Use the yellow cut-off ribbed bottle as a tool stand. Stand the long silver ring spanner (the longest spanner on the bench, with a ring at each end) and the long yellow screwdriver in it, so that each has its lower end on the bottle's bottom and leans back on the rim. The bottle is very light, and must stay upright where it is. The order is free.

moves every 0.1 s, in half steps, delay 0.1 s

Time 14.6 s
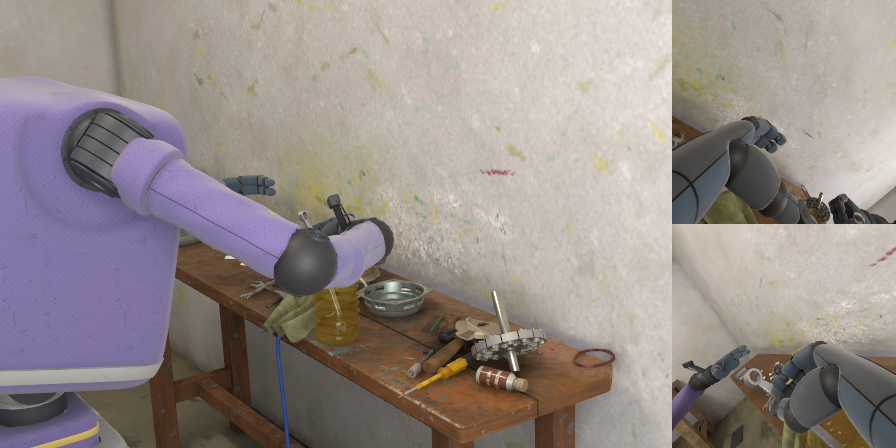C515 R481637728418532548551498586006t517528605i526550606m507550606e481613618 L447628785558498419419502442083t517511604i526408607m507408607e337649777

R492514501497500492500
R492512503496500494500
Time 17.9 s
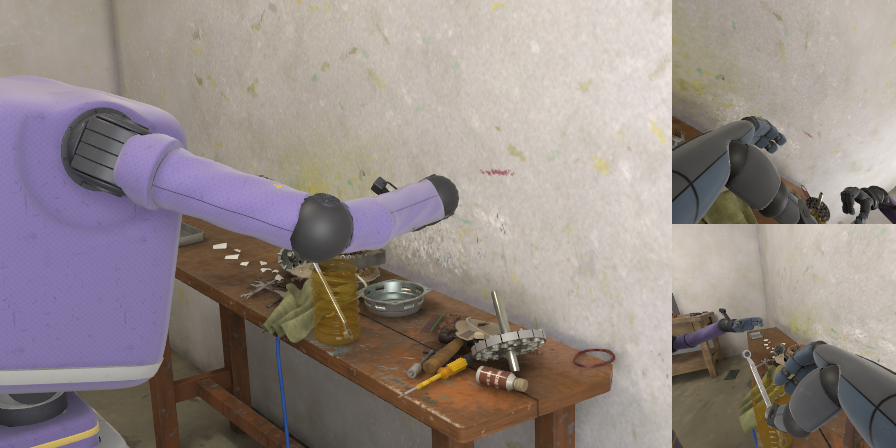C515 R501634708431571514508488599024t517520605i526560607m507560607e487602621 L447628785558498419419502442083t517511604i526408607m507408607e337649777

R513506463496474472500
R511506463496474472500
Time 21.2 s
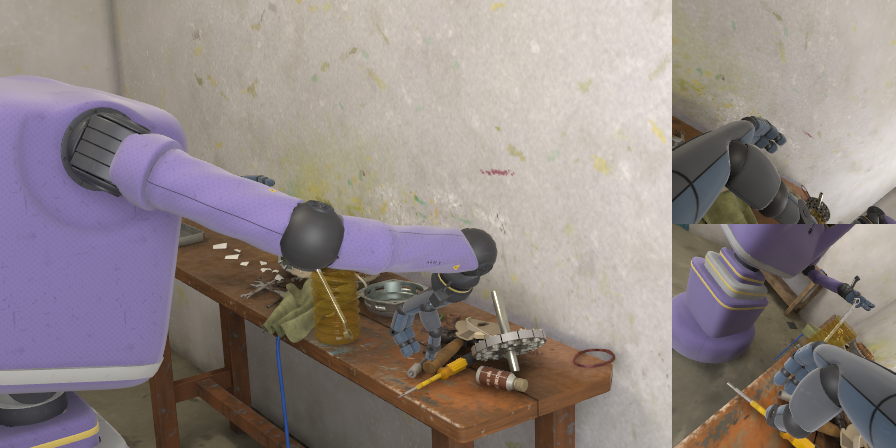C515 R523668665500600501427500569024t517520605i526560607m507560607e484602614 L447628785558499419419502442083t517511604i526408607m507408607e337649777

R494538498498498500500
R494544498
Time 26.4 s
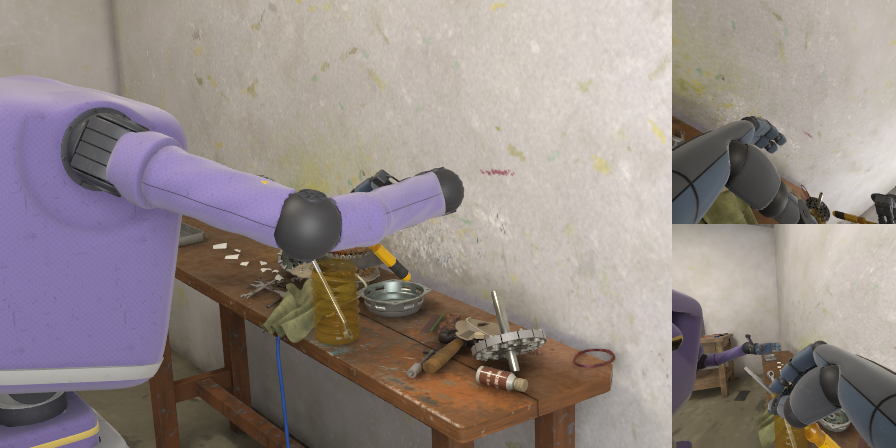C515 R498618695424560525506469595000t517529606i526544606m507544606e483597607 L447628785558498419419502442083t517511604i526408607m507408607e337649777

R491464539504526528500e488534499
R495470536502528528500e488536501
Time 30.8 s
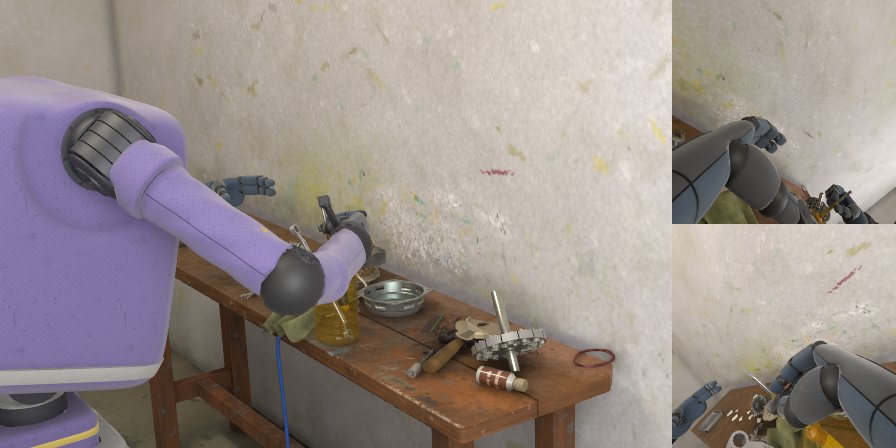C515 R488636735438524575576495565000t517529606i526544606m507544606e476619617 L447628785558499419419502442083t517511604i526408607m507408607e337649777

R500534498
R500522498498500498500
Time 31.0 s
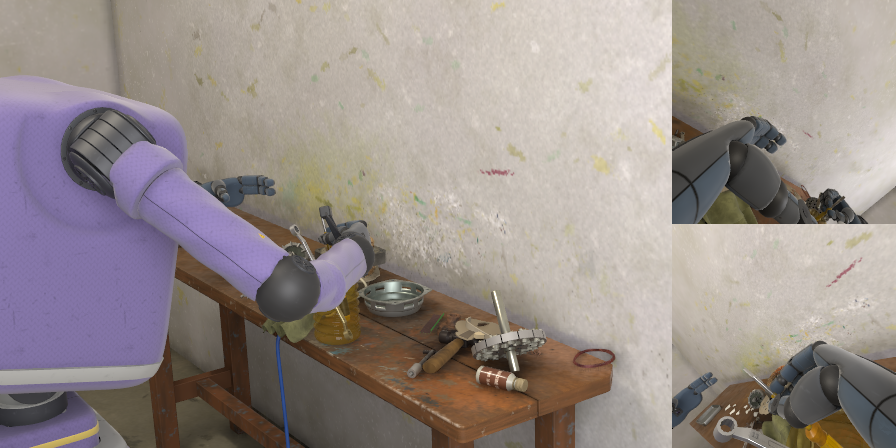C515 R488641735437525573575495566000t517529606i526544606m507544606e474622618 L447628785558499419419502442083t517511604i526408607m507408607e337649777

R500516498
R502516498
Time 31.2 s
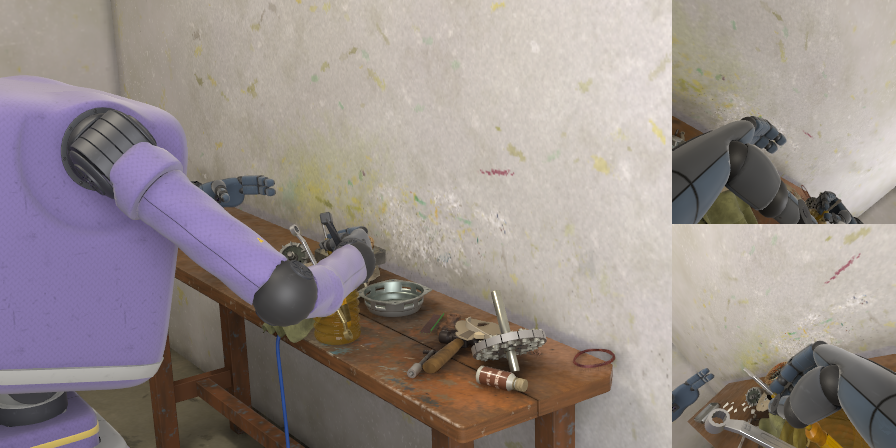C515 R488644735437526573575495566000t517529606i526544606m507544606e473625619 L447628785558498419419502442083t517511604i526408607m507408607e337649777

R500516498
R500514498
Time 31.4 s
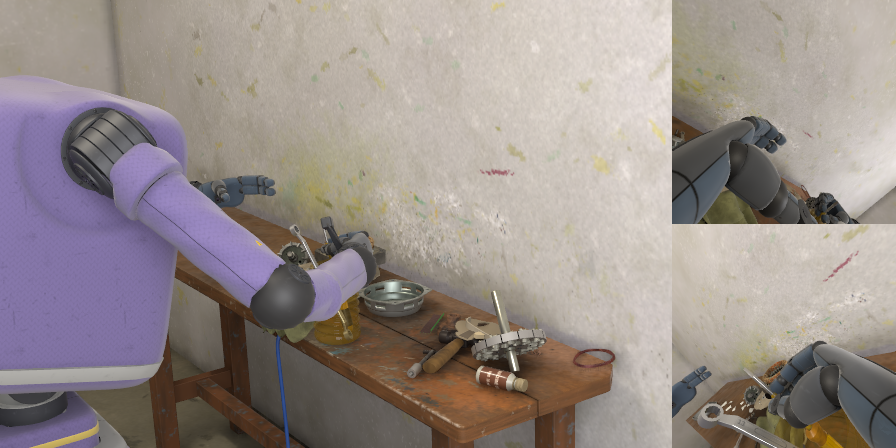C515 R489645735437526573575495566000t517529606i526544606m507544606e472625619 L447628785558498419419502442083t517511604i526408607m507408607e337649777

R500508498
hold
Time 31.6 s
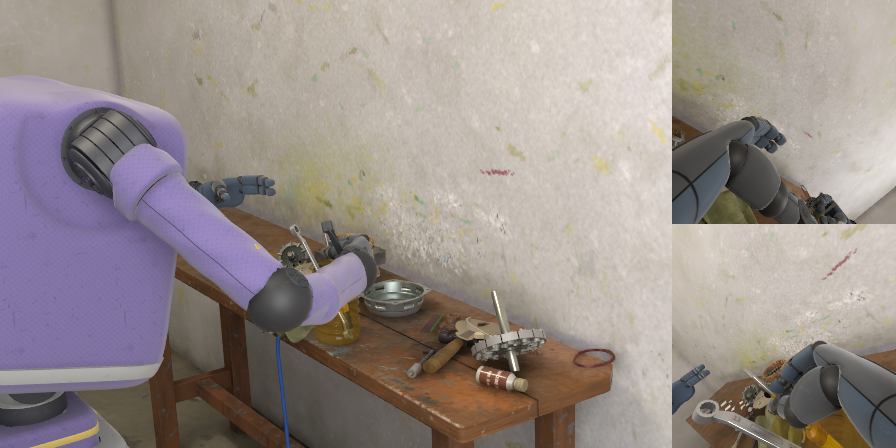C515 R489646735437526573575495566000t518529606i526544606m507544606e471627620 L447628785558498419419502442083t517511604i526408607m507408607e337649777

hold
Rt502528487i500482489m500489494
R498502498t500510497i500494497m500496498
R498500498t500499500i500501500m500501500
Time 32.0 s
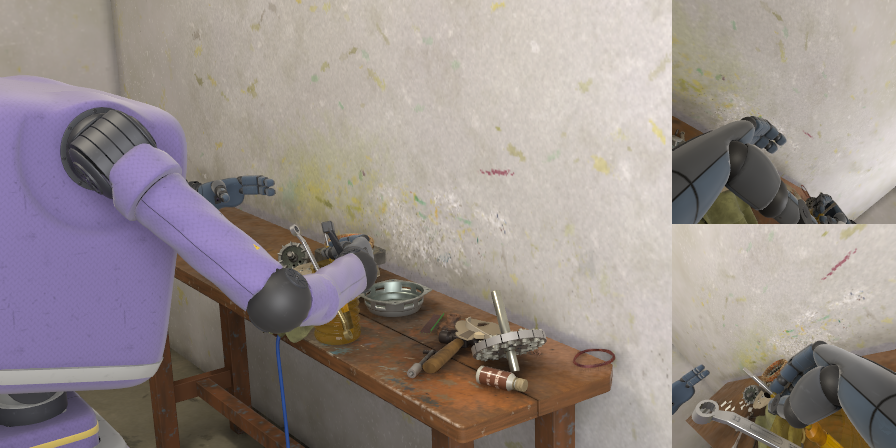C515 R489646735437526574575495566000t518529606i526544606m507544606e471627620 L447628785558498419419502442083t517511604i526408607m507408607e337649777

Rt500497500i500503500m500503500
R500498498t500496500i500505500m500505500
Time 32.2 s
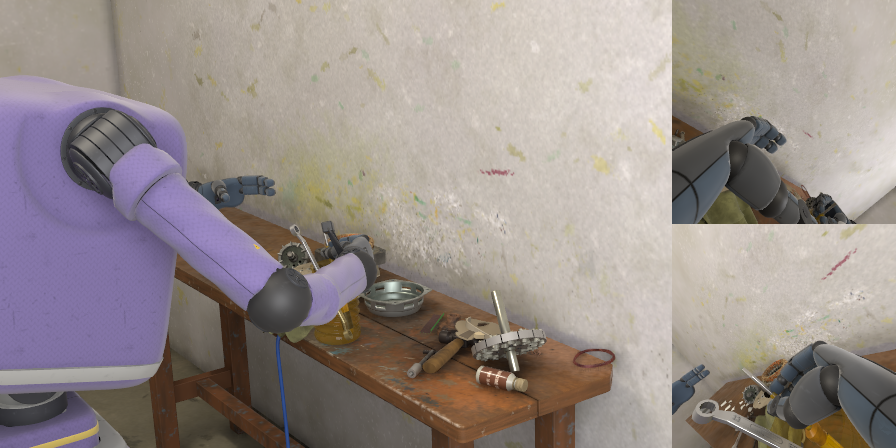C515 R489646735437526573575495566004t518527606i526546607m507546607e471627620 L447628785558498419419502442083t517511604i526408607m507408607e337649777

R500494498t499486499i500519500m500517500
R500490496t499489499i500517500m500515500
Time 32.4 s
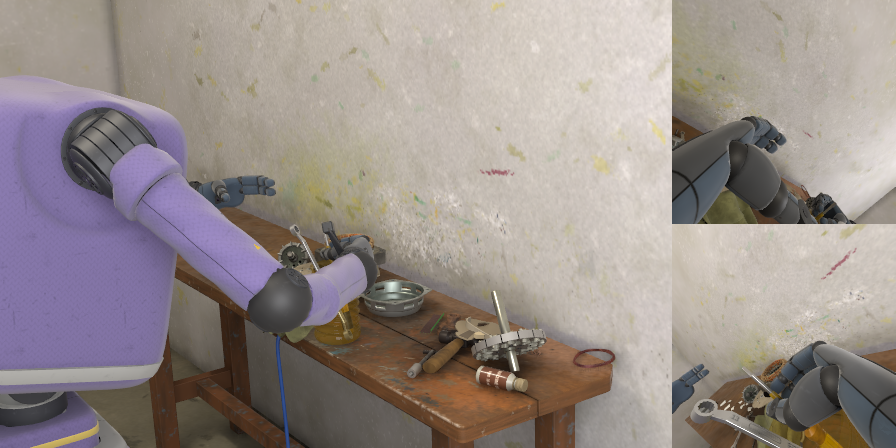C515 R489647735437526573575495566009t518524606i526549606m507549606e471627619 L448628785558498419419502442083t517511604i526408607m507408607e337649777

R503488492t499494500i500511500m500511500
R509484485
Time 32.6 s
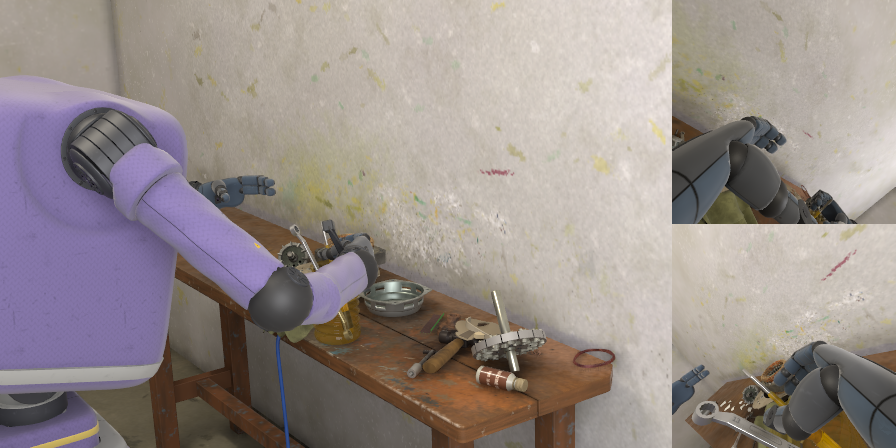C515 R489646734437526573575495566030t517516606i526561607m507561607e471626619 L447628785558498419419502442083t517511604i526408607m507408607e337649777

R518480477500498500500t500502500
R526476468
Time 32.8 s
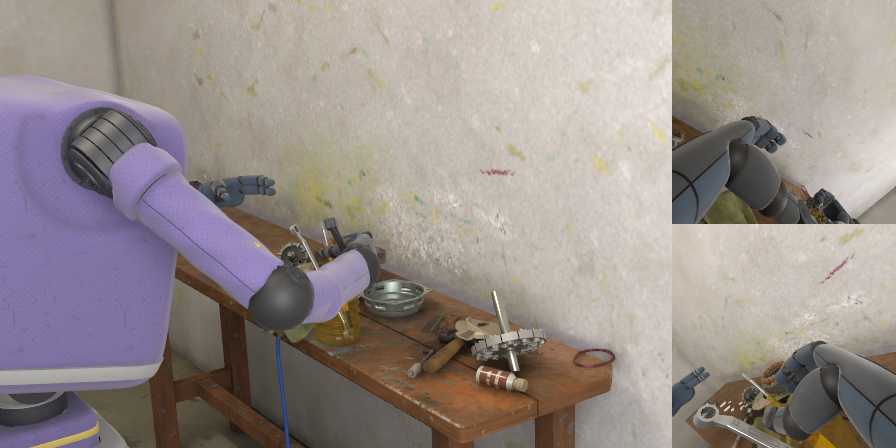C515 R491644732437526573575495566031t517516606i526563607m507563607e472625618 L447628785558498419419502442083t517511604i526408607m507408607e337649777

R535472456
R542468447
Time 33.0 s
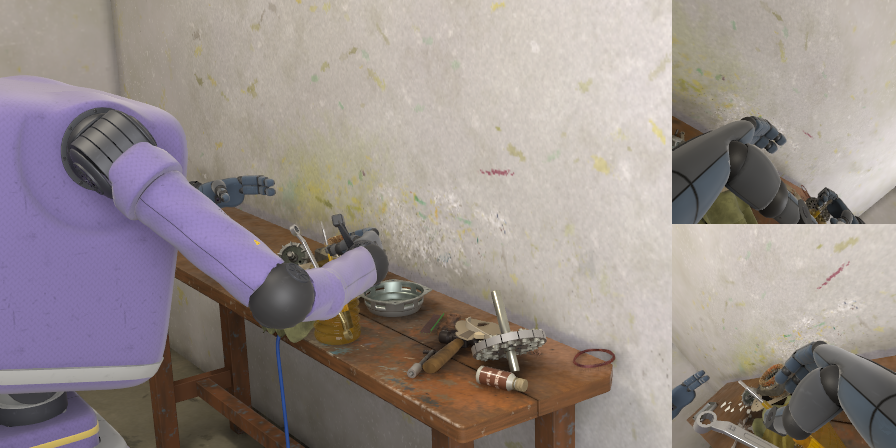C515 R495641727437526573575495566030t517517606i526563607m507563607e472623614 L447628785558498419419502442083t517511604i526408607m507408607e337649777

R546466441e506474470
R550464439e506472470
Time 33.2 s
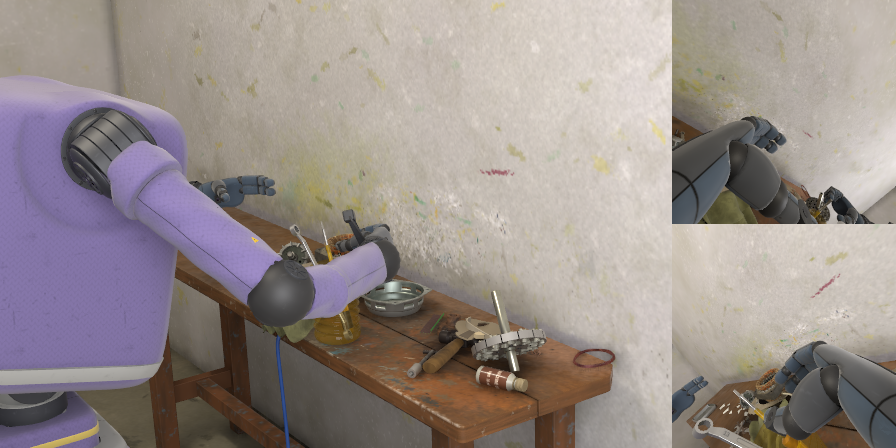C515 R499639723437526573575495566030t517517606i526563607m507563607e472622613 L447628785558498419419502442083t517511604i526408607m507408607e337649777

R548464441e506474476
R542468449
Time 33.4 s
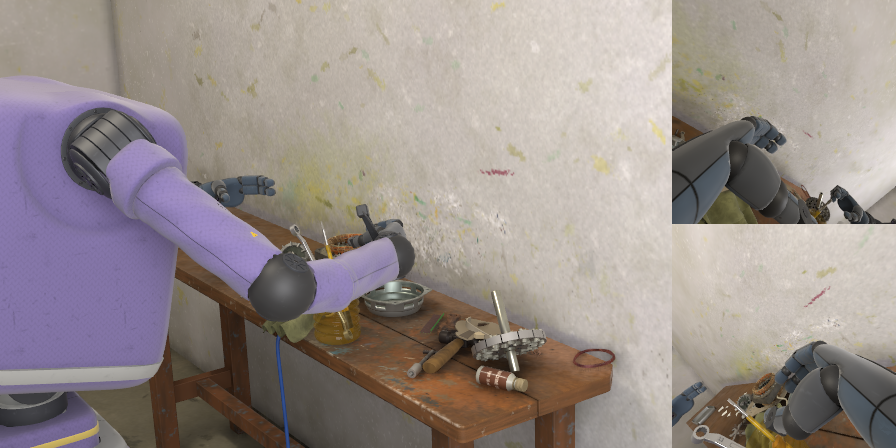C515 R505635716437526573575495566030t517517606i526563607m507563607e473619609 L447628785558498419419502442083t517511604i526408607m507408607e337649777

R533474458
R522482471
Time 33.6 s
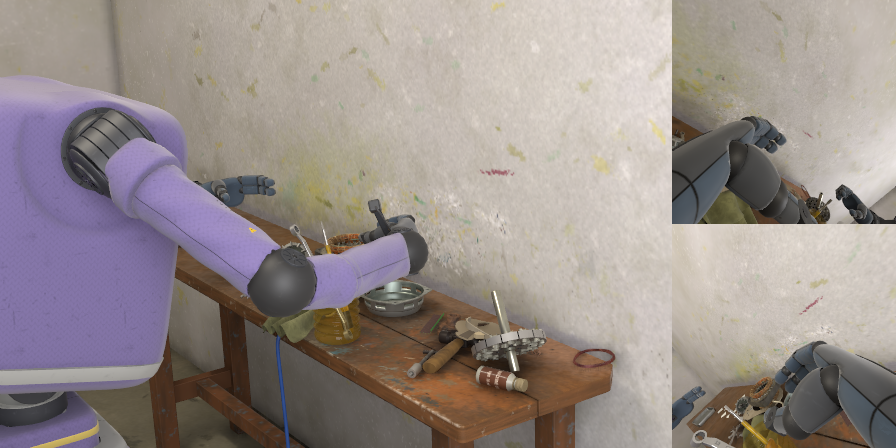C515 R509632711437526573575495566030t517517606i526563607m507563607e473616607 L447628785558499419419502442083t517511604i526408607m507408607e337649777

R511488483
hold
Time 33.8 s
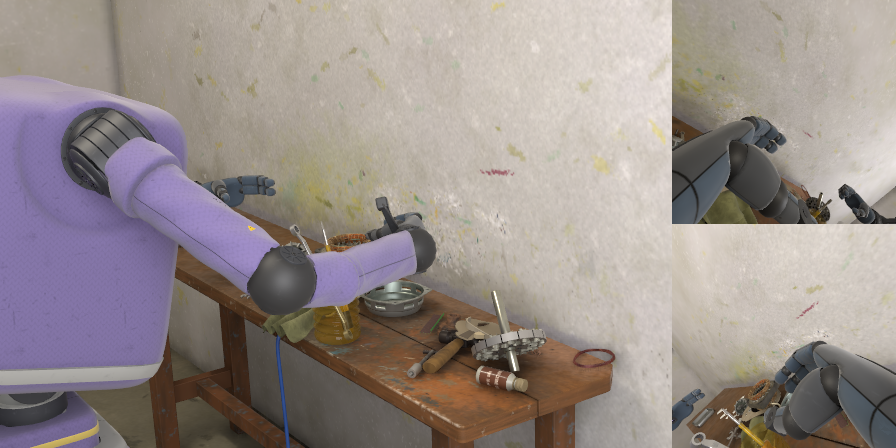C515 R511631709437526573575495566030t517517606i526563607m507563607e473615606 L447628785558499419419502442083t517511604i526408607m507408607e337649777

R500496498
hold
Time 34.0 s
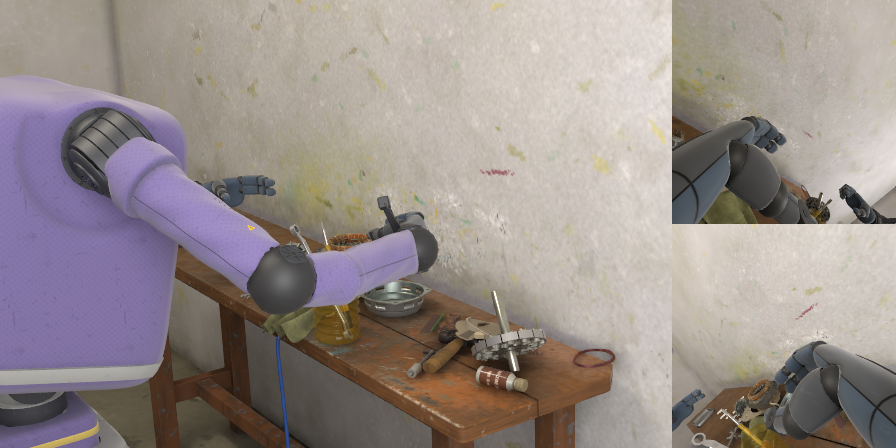C515 R512630708437526573575495566030t517517606i526563607m507563607e473615605 L447628785558499419419502442083t517511604i526408607m507408607e337649777

hold
hold
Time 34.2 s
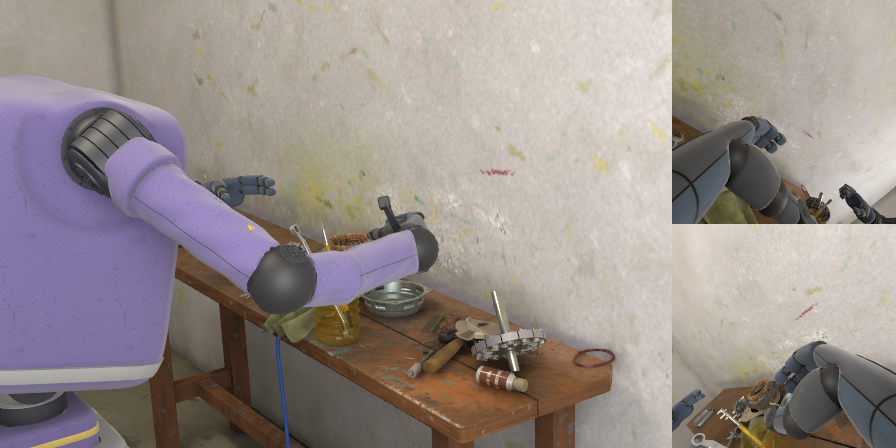C515 R512630708437526573575495566030t517517606i526563607m507563607e474615605 L447628785558498419419502442083t517511604i526408607m507408607e337649777

hold
hold
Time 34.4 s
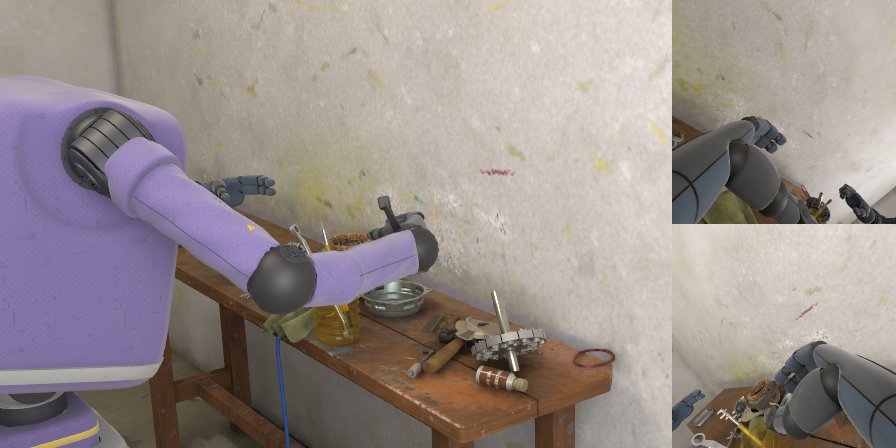C515 R512630708437526573575495566030t517517606i526563607m507563607e474615605 L447628785558498419419502442083t517511604i526408607m507408607e337649777

hold
hold
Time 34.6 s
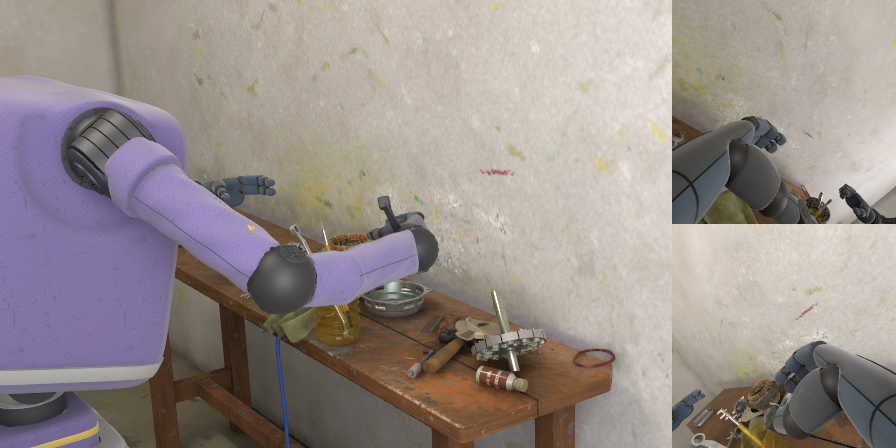C515 R512630708437526573575495566030t517517606i526563607m507563607e474615605 L447628785558498419419502442083t517511604i526408607m507408607e337649777

done
